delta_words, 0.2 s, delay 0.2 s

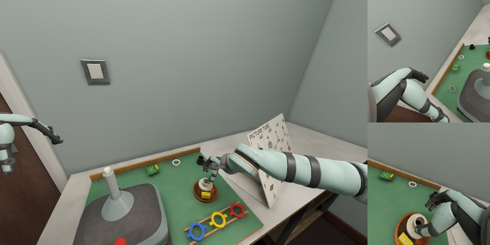R 100 392 361, -34 94 -1, -4 0 100, 44, tips 13 11 104, 20 67 105, 5 68 105. L -323 176 220, 17 98 1, 3 0 -100, 81, tips 13 10 103, 18 -89 104, 3 -90 105. Base. Head -2 7. Camera 1263, 0 41 91, 100 -1 0

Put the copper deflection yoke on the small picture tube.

R left 1 down 2 tipaway 0t500500500i500500500m500500500 L right 0 E500500
